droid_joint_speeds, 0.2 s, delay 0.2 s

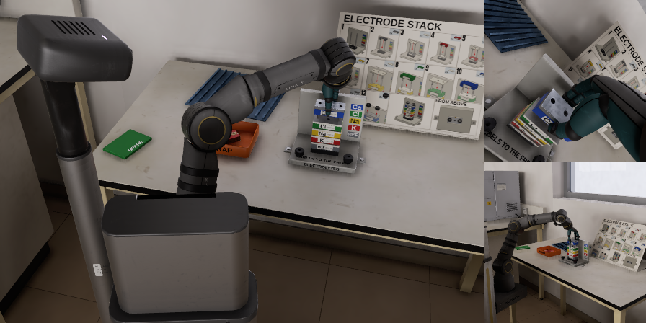R joints 1 22 -73 72 50 77 -52, 392 -330 148, 0 0 -100, 96 -29 0, 29, tips 12 17 104, 18 58 105, 3 59 105. Torso joints 290. Base. Camera -731 -79 843, 79 -2 -61, -4 -100 -1

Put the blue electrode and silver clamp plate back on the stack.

[-0.05, -0.03, -0.02, 0.05, -0.03, -0.03, -0.01, 0.82, 0.000, 0.000, 0.000, 0.000, 0.000, 0.000, 0.000, 0.000, 0.000, 0.000, 0.000, 0.000, 0.00]
